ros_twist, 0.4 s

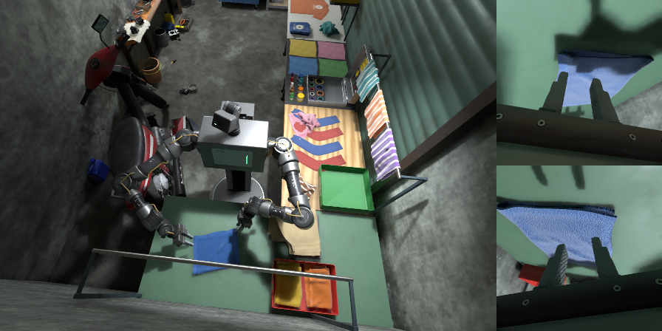R 531 -201 883, 12 55 -82, -91 -27 -32, 35. L 428 64 885, 39 -36 -85, 91 26 31, 32. Base. Camera 769 123 2278, -48 -3 -88, -9 100 2

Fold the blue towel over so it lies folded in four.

right_twist: {linear: {x: -0.023, y: 0.058, z: -0.006}, angular: {x: -0.15, y: -0.24, z: 0.45}}
right_gripper: {position: 0.036}
left_twist: {linear: {x: 0.044, y: 0.003, z: -0.006}, angular: {x: 0.16, y: -0.06, z: -0.33}}
left_gripper: {position: 0.034}
cmd_vel: {linear: {x: 0.000, y: 0.000}, angular: {z: 0.000}}
